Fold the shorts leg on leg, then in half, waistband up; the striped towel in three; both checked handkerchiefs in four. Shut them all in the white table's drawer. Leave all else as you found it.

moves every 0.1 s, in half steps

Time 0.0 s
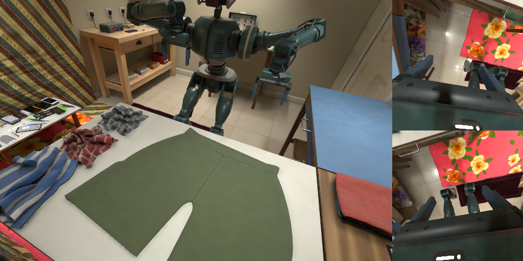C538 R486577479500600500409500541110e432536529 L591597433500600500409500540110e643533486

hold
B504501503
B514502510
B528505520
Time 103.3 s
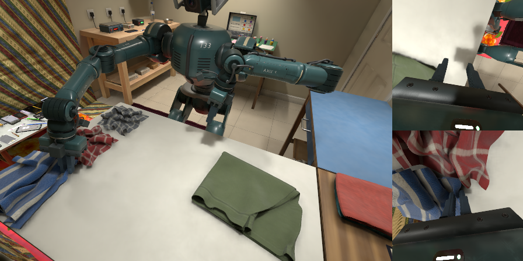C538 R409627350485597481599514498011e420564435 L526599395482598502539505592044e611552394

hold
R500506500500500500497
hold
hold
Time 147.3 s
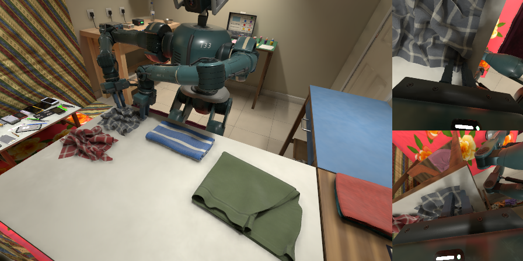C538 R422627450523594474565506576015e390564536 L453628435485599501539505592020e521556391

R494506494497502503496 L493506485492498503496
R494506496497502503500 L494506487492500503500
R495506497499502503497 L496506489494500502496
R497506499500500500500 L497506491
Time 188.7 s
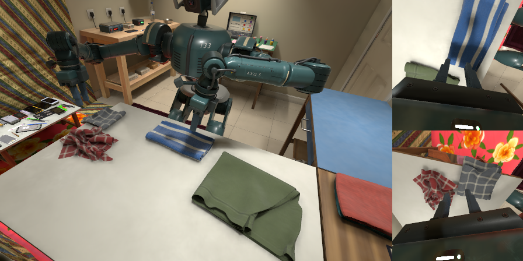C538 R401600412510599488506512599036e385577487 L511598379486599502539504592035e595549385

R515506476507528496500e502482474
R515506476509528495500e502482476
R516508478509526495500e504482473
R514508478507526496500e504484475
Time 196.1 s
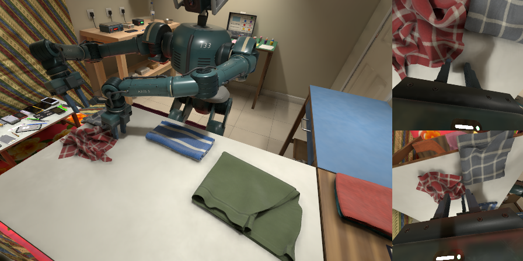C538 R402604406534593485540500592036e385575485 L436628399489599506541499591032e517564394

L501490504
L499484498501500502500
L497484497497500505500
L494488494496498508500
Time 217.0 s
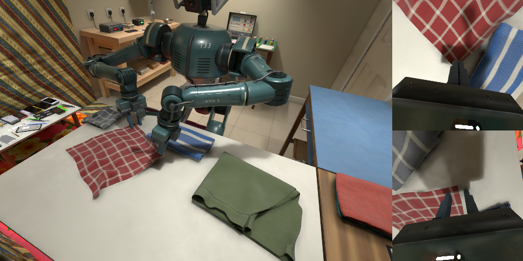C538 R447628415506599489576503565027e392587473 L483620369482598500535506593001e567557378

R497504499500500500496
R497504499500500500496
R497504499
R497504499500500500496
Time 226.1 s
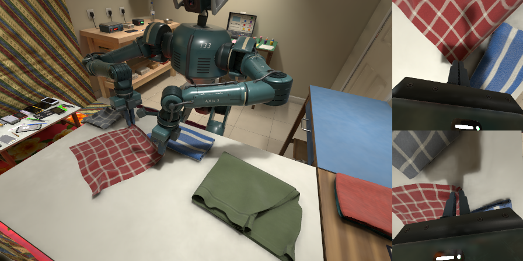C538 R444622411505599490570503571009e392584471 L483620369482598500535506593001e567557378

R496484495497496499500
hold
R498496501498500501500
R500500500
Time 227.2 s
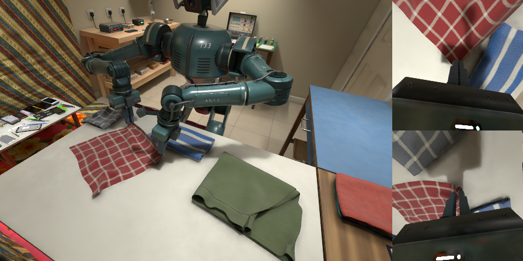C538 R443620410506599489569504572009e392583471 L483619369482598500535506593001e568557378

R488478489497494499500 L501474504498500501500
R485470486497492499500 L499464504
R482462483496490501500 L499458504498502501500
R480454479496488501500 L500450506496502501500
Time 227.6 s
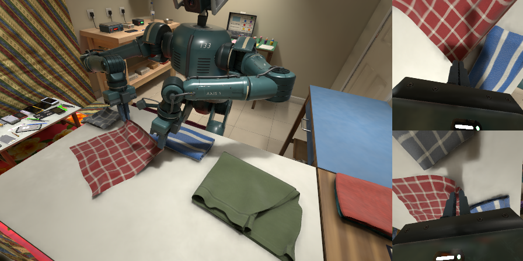C538 R441615408507599488565505575009e391580470 L483613370481598499535508593001e569554378

R478448480496486499500 L501442508
R478444480494486500504 L499438509496500501500
R479442482494486500504 L499438509496502501500e502466506
R482442483494486502500 L501438508496502501500e504464507
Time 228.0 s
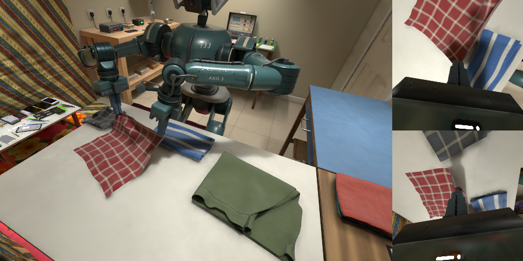C538 R436603404508598484557508582002e390575469 L483600372480598496536511592001e569548379

R482440485494486502500e496464495 L501438508496502501500
R485438488494488500500e494452500 L501438508
R487436492496488499500e496450499 L501436508
R489436493498490501500e500454494 L501436508
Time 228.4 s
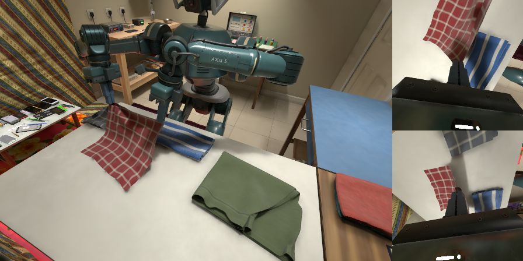C538 R432590401509598481549512586002e390566469 L483587373479598494537513592001e570541380

R491434492498494501500e502448493 L501436508e497482505
R492432494498496501500e503444497 L501436508e497472510
R492430496498496501500e504438501 L501436508500500500500e496466512
R493430498500496500500e507432502 L501436508
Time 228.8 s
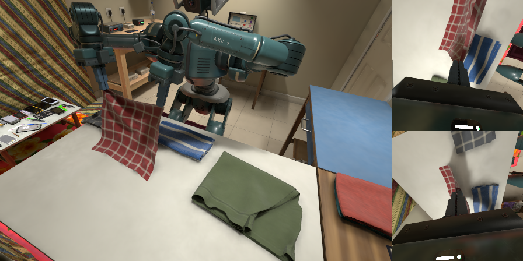C538 R431577400510598481546513588002e390555468 L483575375479598494537513592001e569535382

R494428496500496500500e509438501 L501436508
R495432497498496501500e510448499 L501440508
R497442499499496503500e511454501 L500448506
R497452499e511454502 L502458506
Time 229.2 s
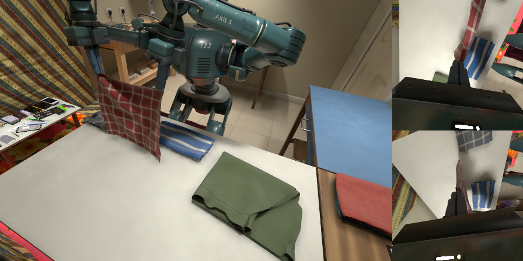C538 R430562400510598480543514589002e392543468 L483561376479598494537513592001e567529384

R497460499500498500500e510460505 L501468504
R497472499e506472506 L501476502
R500484500e504488501 L501486502
R500494500 L500494500
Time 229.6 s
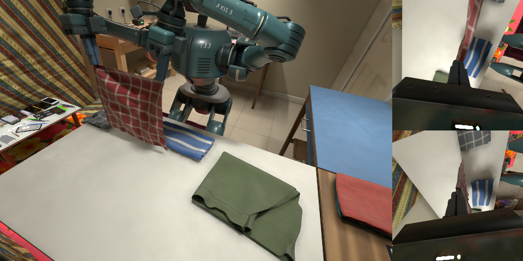C538 R429555399510598480542514590002e394537469 L484556377479598494537513592001e566527386

hold
R500500500
hold
hold
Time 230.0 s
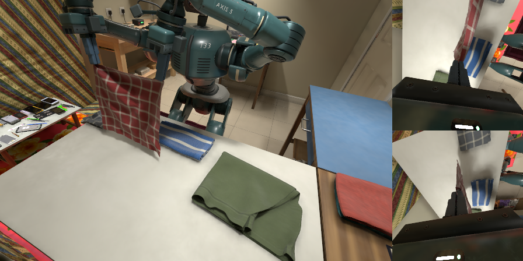C538 R429555399510598480542514590002e394537469 L484556377479598494537513592001e566527386

hold
hold
hold
hold
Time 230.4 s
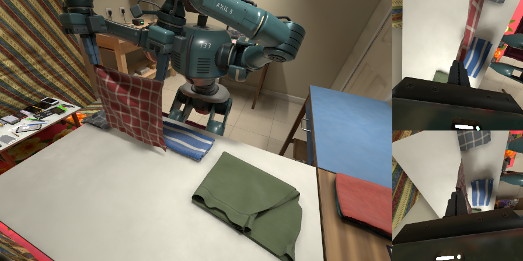C538 R429555399510598480542514590002e394537469 L483556377479598494537513592001e566527386

hold
hold
hold
hold
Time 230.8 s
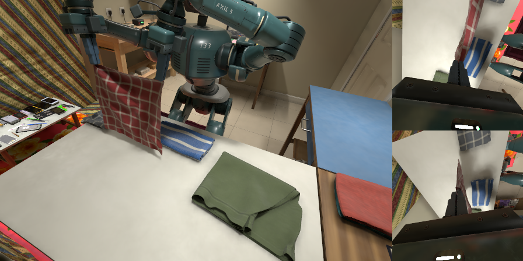C538 R429555399510598480542514590002e394537469 L483556377479598494537513592001e566527386

hold
hold
hold
hold
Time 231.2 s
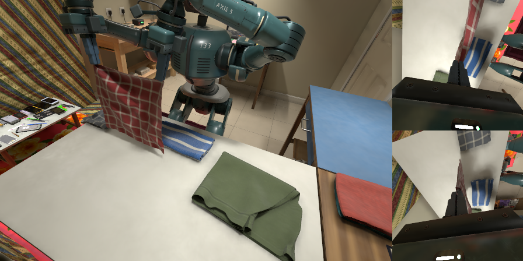C538 R429555399510598480542514590002e394537469 L484556377479598494537513592001e566527386

hold
hold
R500502500 L500502500499500503500
R499506498 L500506500
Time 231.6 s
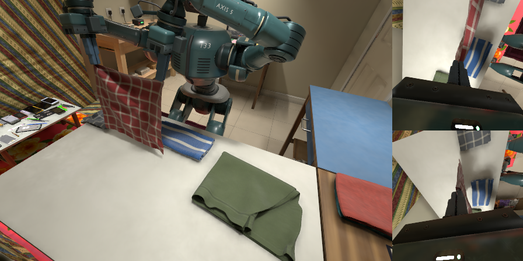C538 R429555399510598480542514590002e394537469 L483556377478597494537514592001e566527386

R497512499498500501500 L499512498498500501500
R497518497 L498518494
R496522493496500501500 L497522492498500501500
R494526489496500501500 L496526489496500501500
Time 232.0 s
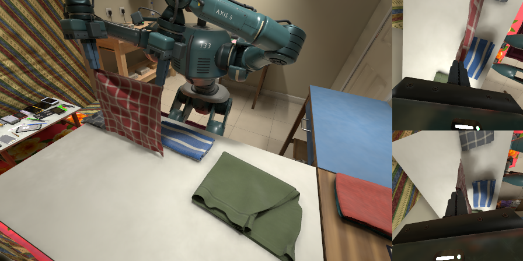C538 R429559398510597478542516589002e393539469 L483560376478597493537515592001e567529385

R493528485495502504500 L492530484494498502500
R489530480495502504500 L491530480494498502500
R486530471492502503500 L488530470492498503500
R485528463492500503500 L486528465493500504500
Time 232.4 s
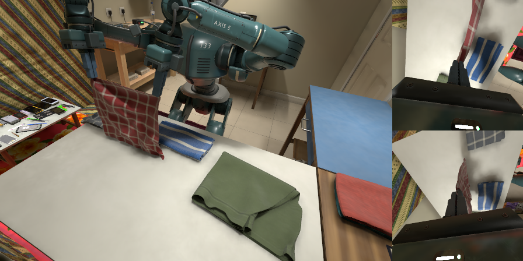C538 R426565393507596474543520588002e392542469 L481566371477596488535520591001e567532383

R485528463492500503500 L483528463493500504500
R486530465492502503500 L486530465492498503500
R485530469491502503500 L485530467491498503500
R485532469491502505500 L487530468491498503500e497508497
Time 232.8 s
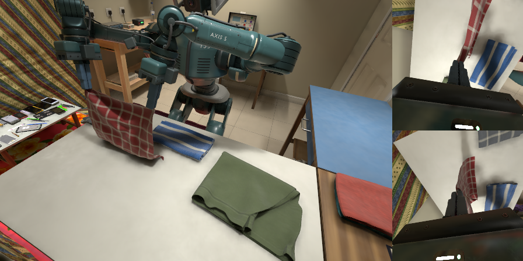C538 R423571386505595469543526587002e392545467 L478572364474595482534526590001e566535382

R487532468491502505500 L487532468491498505500
R487532468491502503500 L487530468491498505500
R488532470491502503500 L487534468491498503500
R485534469491502503500 L487534468491498503500
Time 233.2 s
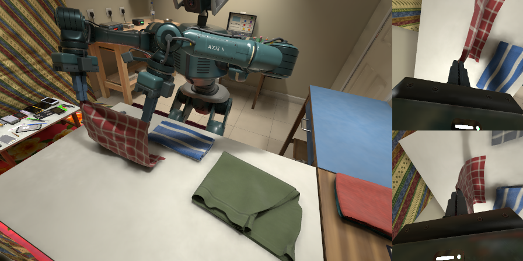C538 R421578380502593463543532584002e392548466 L475579357472593476532533589001e565538381

R487532467491500503500 L487534467491498503500
R486534465492500503500 L486532465493498504500
R486534465493502504500 L483532463493498504500
R486534465493502504500 L484534465492498503500
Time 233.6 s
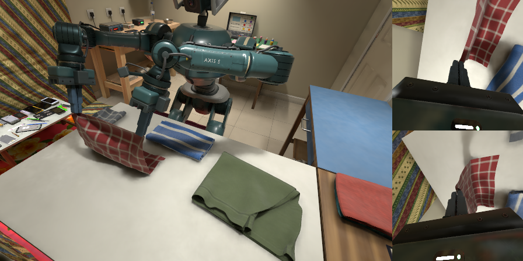C538 R418586372499591458543538582002e392552464 L472586350470591471530538587001e563542380

R488534470491502503500 L486538471492498503500
R490536476492502503500 L490536478492498503500e499512498
R494538487 L496538487e504510499
R499538496498500501500 L498536494
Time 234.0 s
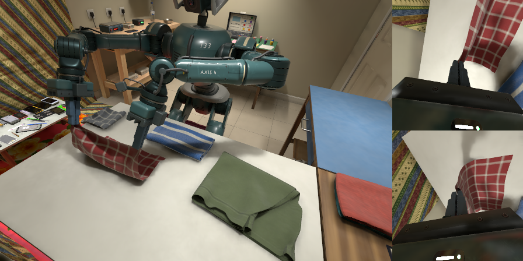C538 R416593368497589455543542580002e393556463 L470594346469589467529542586001e561545379

R501536502 L500536500
R501532504502500499500 L501532504502500499500
R502526506504500499500 L504526505
R502520506 L504522505502502499500
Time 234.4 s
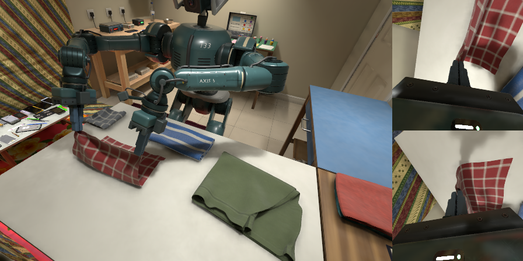C538 R416599369498590456543541580002e392559463 L470600347469589468529541586001e562548379

R502514506502498499500 L503514503
R501510504 L501508502502500499500
L501504502
hold
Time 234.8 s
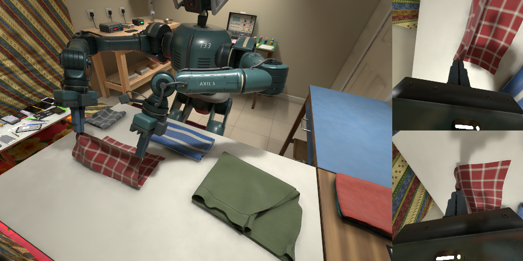C538 R416601370498590456543540581002e392559464 L471602347469590469530540587001e562549379

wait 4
R501502502 L501500502
R502504506 L502504506
R504510511502500499500e496496508 L504510511502500499500
R508514516 L508514516
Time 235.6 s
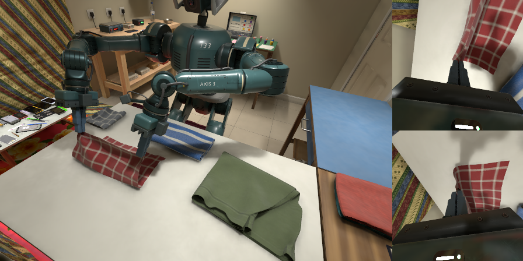C538 R417602371498590457543540581002e392559464 L471603348469590469530540587001e562550378

R510518522502500499500 L510520522502500499500
R510524528504500499500 L513524525504502499500
R512528534503500497500 L515528531
R514530535503500497500 L515530533504500499500
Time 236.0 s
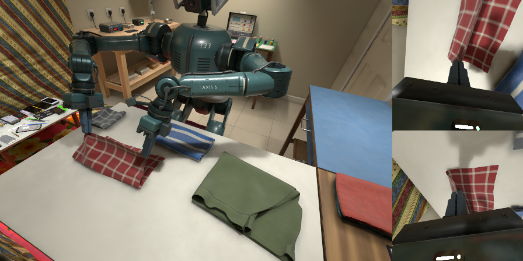C538 R418606375499591458543538582002e390561468 L473607353470591471531538587001e565551378

R513534538506498498500 L517534537505500496500
R513536538506498498500 L518536534505502496500e513504500
R513536538506498498500 L519536536506502498500
R513534538506500498500 L516532535506500498500
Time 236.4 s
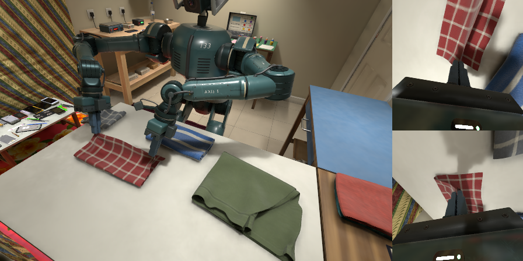C538 R422614384501592461543535584002e388563472 L477614361471592475532534588001e568553378

R512530534506500498500 L515532533506500498500
R510526530506498498500 L516528528505500496500
R509524527506498498500 L515524525505502496500
R508522523506500498500 L509522520
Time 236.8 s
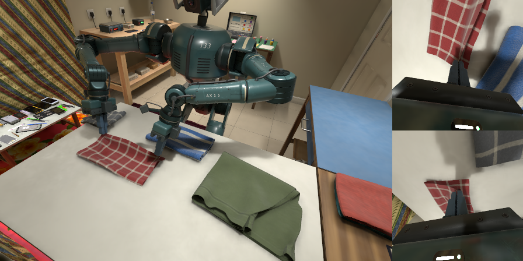C538 R424620391503594465543531585002e387565475 L480620367473594478533530589001e570555378

R504520513506500498500 L506522513504500499500
R499518504506500498500 L504518505506500498500
R497518499506498498500 L501516497506500498500
R499514496 L498512494504502499500
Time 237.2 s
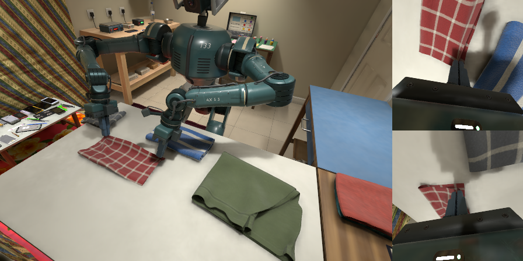C538 R425623392504595468543527586002e387567475 L481624369473595481533527590001e570558378

R499510496502500499500 L498508494
L499506496501500497500
R497502499
hold
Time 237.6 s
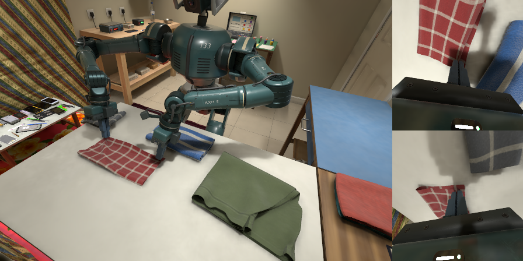C538 R425625392505595469543526587002e387567474 L480625368474595483534526590001e569558378

L502500499500500500500
hold
hold
R499500503 L501500502
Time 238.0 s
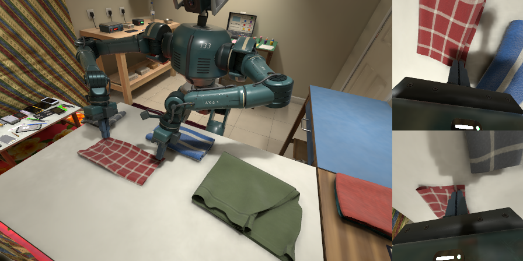C538 R424625391505595469543526587002e387567474 L481626368474595483534526590001e569558378

R497500503 L503500503
R495500504 L504500505
R495500504500500500510 L503500503500500500510
R497500503500500500507 L503500501500500500507
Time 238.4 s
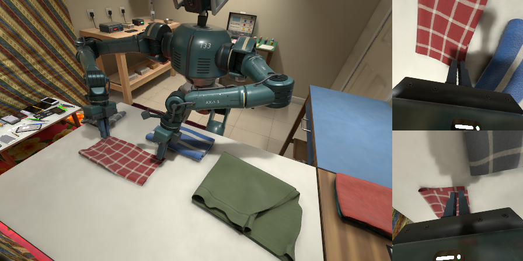C538 R423625392505595469543526586011e387567475 L481626369474595483534525590010e570559378

hold
hold
R500500500500500500507 L499500503500500500508
hold
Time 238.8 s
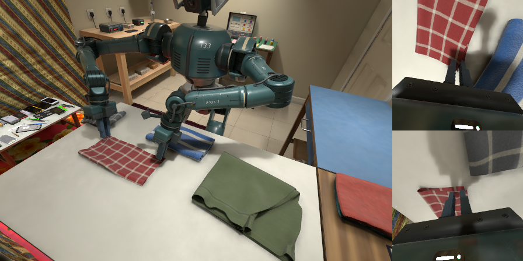C538 R424625392505595469543526587015e387567476 L481626369474595483534525591014e570559378

R500498500 L501498502
L500498500
R500498500500500500507 L500498500500500500507
hold
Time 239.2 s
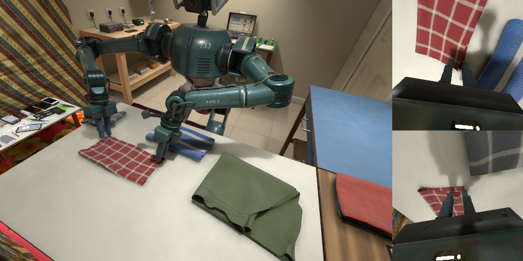C538 R424625392505595469543526587022e387567476 L481625369474595483534525590022e570558378

R501498502500500500506 L500498500500500500505
R501496502 L501494502
R501490502500500500505 L503490501500500500505
R501482502 L505482503
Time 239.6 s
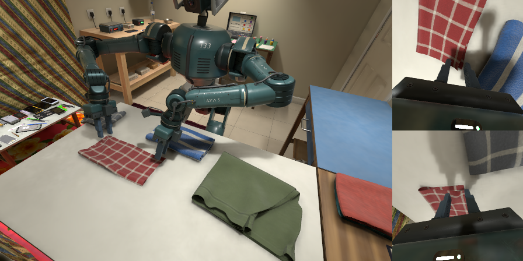C538 R424623393505595469543526587033e387567476 L482624369474595483534526590032e570558378

R501474504501500502505 L508474504500500500504
R504466505 L508466504
R504464505 L510464503
R501476504 L505476503
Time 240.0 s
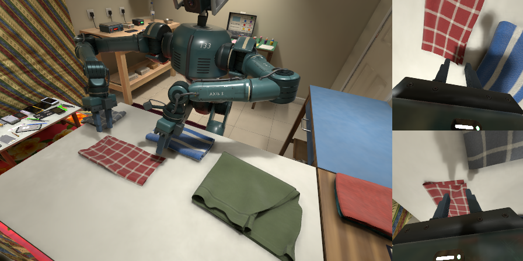C538 R424616394504595469543526587038e386564476 L483617370474595483534526590036e572555378

L503492501
R500500500
L500500500
hold
R499498498502498499500 L502498499
